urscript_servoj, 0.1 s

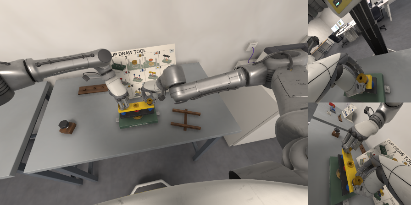R joints 61 55 -86 124 36 -48 53, 551 -77 997, -1 0 -100, 68 73 -1, 23, tips 15 31 134, 27 70 135, 7 70 136, -11 46 60. L joints 73 40 -78 91 119 -76 -90, 555 72 998, 1 -2 -100, 85 53 0, 23, tips 15 -30 134, 26 -71 135, 6 -68 135, -11 -46 60. Torso joints 862. Base. Camera 131 -16 1552, 59 -12 -80, -20 -98 0
servoj([1.0690, 0.9534, -1.4964, 2.1631, 0.6230, -0.8387, 0.9259]) # right
rq_move(198) # right
set_thumb([0.015, 0.031, 0.134]) # right
set_index([0.027, 0.070, 0.135]) # right
set_middle([0.007, 0.070, 0.136]) # right
set_ring([-0.011, 0.046, 0.060]) # right
servoj([1.2805, 0.6953, -1.3601, 1.5970, 2.0786, -1.3245, -1.5738]) # left
rq_move(198) # left
set_thumb([0.015, -0.030, 0.134]) # left
set_index([0.026, -0.071, 0.135]) # left
set_middle([0.006, -0.068, 0.135]) # left
set_ring([-0.011, -0.046, 0.060]) # left
set_torso([0.862])
set_base([0.000, 0.000, 0.0000])

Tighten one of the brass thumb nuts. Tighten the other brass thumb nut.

servoj([0.9499, 0.8485, -1.4040, 2.2065, 0.4023, -1.2515, 1.3604]) # right
rq_move(234) # right
set_thumb([0.015, 0.045, 0.130]) # right
set_index([0.024, 0.061, 0.133]) # right
set_middle([0.007, 0.060, 0.132]) # right
servoj([1.3210, 0.5790, -1.3832, 1.4975, 2.0471, -1.5899, -1.9064]) # left
rq_move(235) # left
set_thumb([0.015, -0.044, 0.130]) # left
set_index([0.025, -0.062, 0.133]) # left
set_middle([0.006, -0.061, 0.132]) # left
set_torso([0.863])
set_base([0.000, 0.000, -0.0005])
